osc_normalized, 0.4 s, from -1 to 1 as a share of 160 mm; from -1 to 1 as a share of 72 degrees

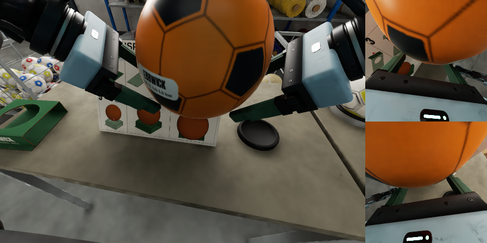R 449 -86 1047, 34 59 -74, 93 -33 16, 98. L 449 97 1053, 34 -59 -73, -93 -33 -16, 98. Base. Camera 225 8 1203, 67 7 -74, 11 -99 0

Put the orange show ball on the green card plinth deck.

[0.000, 0.000, 0.000, 0.000, 0.000, 0.000, -0.78, 0.000, 0.000, 0.000, 0.000, 0.000, 0.000, -0.78, 0.007, 0.039, 0.014]
